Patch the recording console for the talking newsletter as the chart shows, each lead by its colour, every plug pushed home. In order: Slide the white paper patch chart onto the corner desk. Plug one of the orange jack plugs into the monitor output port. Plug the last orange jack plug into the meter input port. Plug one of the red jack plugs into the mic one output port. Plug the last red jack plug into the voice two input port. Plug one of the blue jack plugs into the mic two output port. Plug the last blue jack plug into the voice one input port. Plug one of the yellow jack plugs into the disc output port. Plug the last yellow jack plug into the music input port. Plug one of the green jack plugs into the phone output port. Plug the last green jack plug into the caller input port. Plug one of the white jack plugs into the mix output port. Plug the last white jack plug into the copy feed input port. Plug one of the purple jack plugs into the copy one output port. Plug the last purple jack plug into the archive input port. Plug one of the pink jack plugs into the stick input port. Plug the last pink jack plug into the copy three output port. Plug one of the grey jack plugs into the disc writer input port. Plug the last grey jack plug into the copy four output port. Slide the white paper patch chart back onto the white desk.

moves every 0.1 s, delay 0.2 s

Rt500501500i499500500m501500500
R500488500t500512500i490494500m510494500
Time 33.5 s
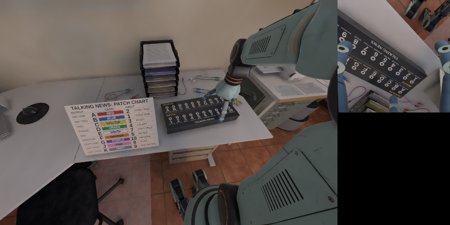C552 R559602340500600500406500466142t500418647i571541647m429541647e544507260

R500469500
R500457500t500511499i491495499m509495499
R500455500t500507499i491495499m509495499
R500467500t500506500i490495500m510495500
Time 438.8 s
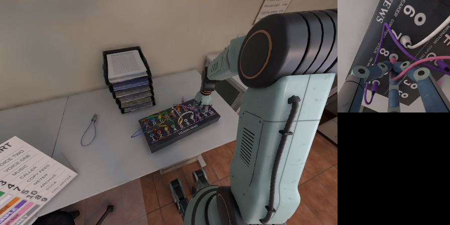C552 R548638364500600500452500588003t500489646i506504646m491506646e545521296

R500515499
R500511499i493496497
R501509499
hold
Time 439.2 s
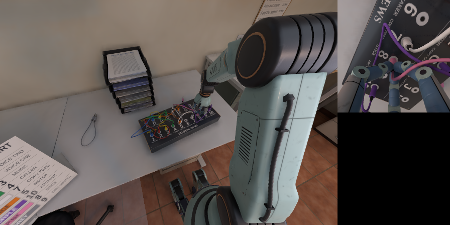C552 R548641364500600500452500588003t500490646i507504646m492506646e545522297

hold
Rt500504498i495497497m506495497
R501508499t500499499i501501499m500499499
R501506499t500493500i508505500m493502500
R501502499t500491501i510506501m491504501
R500486499t500490501i510506502m490504502
R500467500t500495501m492503502
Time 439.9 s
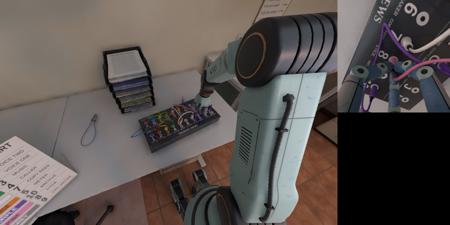C552 R548642364500600500452500588008t500487646i510506645m491507645e545522297

R500449500i502501501m497501501
R499438500t500501500m500499500
R498432503501497500500m501499500
R496436509501492500500
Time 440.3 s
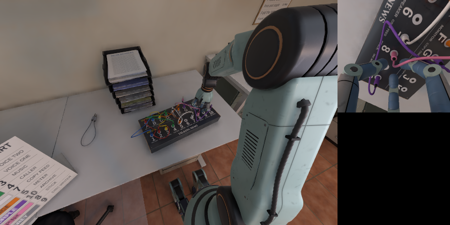C552 R548625363500600500452500588025t500480647i517510647m482510647e545516287

R488457529503485499500m501500500
R478481551505478498500
R473501562505474497500
R472513564506471496500
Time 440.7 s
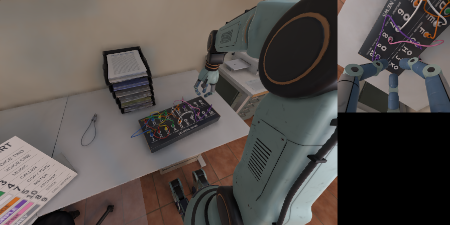C552 R544602372501600505439497579023t500481647i517510647m483509647e544516288

R473521561508471496500
R474527558508471496500
R478539550507473495500
R483552539507476495500
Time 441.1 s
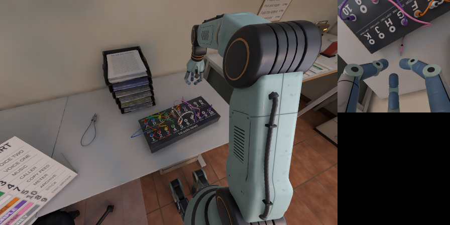C552 R532608399503599514411496546023t500481647i517510647m483510647e540531308

R490561522506483497500
R496565507504489498500
R499556501503495499500
R500546500
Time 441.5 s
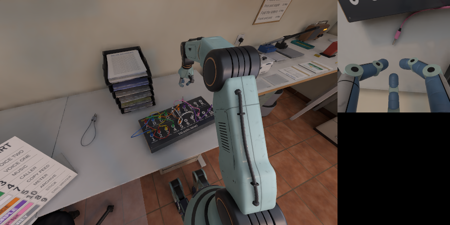C552 R527630413503598522401500517023t500481647i517510647m483510647e537542318

R500526499
R500509499
hold
hold
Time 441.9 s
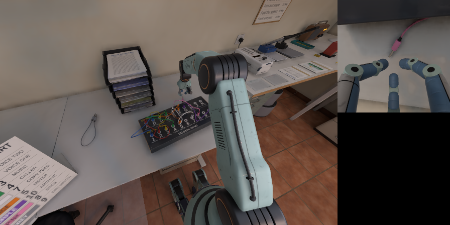C552 R526646413503597524401500514023t500481647i517510647m483510647e536546320

Rt500489500i491495500m508495500
Ri490494500m510494500
hold
Ri495497499
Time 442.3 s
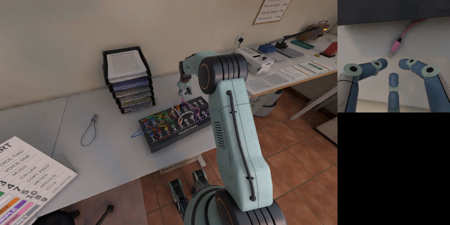C552 R526646413503597524401500514021t500473647i512507648m488507647e536546321

hold
hold
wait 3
R498516496499498500500
R495532493499496500500
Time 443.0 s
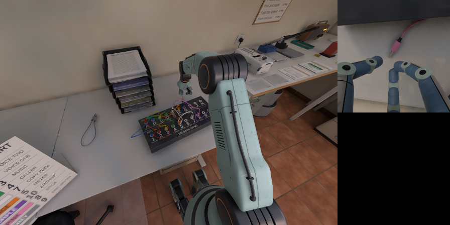C552 R526646413503597524401500514016t500470647i508504647m493504647e536546321

R496538495499497500500
R498535499499498500500
R499521501
R500507500
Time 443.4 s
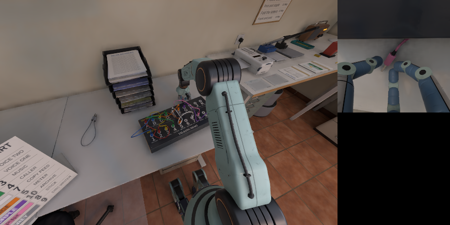C552 R525661411502597522400500510016t500470647i508504647m493504647e535553324

hold
R500501500i501501501
Rt500505500i497498501m504498500
R500503500
R500504500t500505500
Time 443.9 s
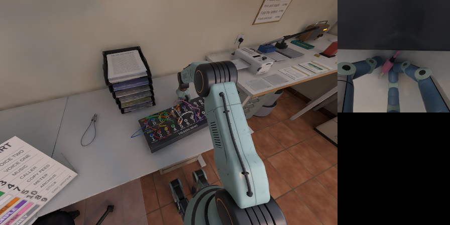C552 R525662411502597522400500510015t500470647i506503646m492504647e535553325

Rt500505500m504499498
Rt500503499i496498498m508497496
Rt500509496i488494492m517493490
Rt500515493i481489486m524488484
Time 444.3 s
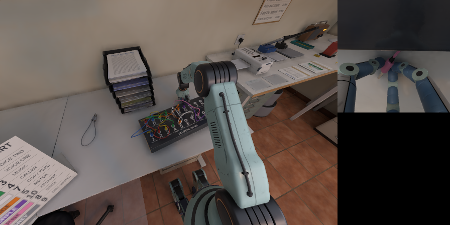C552 R524662411502597522400500510010t500475647i504502647m492502649e535553325

R501504501t500517493i479488484m526487481
Rt500516493
Ri479489484
R501501500
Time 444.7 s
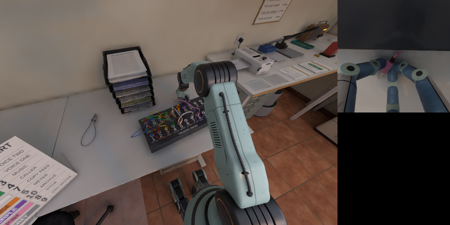C552 R525663411502597522400500510006t500477646i504501646m493501648e535554325

R501488500
R500470500
R500451500t500510496i485492490m519491488
R500441500
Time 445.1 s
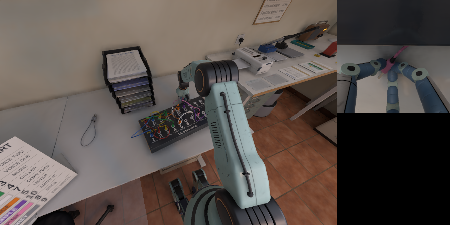C552 R525656411502597522400500510006t500477646i504501646m493501648e535550323

R500437500t500511496i484491489m520491487
R500435500499501501500t500513494i481490486m523490484
R500434500494509504500t500515493i479489484m524489482
R501436499488518507500t500516493m525488482
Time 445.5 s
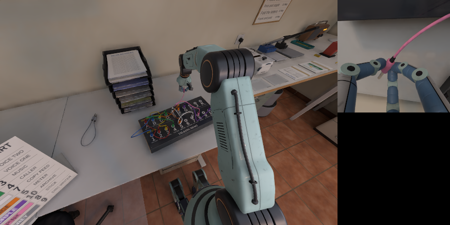C552 R525629411502597522401500510007t500477646i504501646m493501648e537539316

R503444497484523510500m525488481
R506451493483525513500
R510456484484526515500
R514464475485525517500
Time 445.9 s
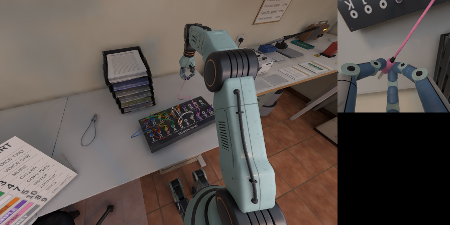C552 R526603409491600503410491542006t500477646i504501646m494501648e541545320

R517475467484524519500
R522488463483523520500
R529497468482522521500
R533504478482520521500
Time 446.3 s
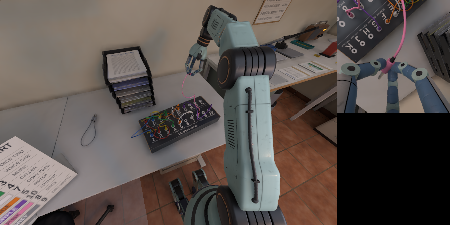C552 R533592395463592489435483574006t500477646i504501646m494501648e550537315

R531520496480518521500
R524536510479516522500
R515551512481515523500
R508562506485514524500
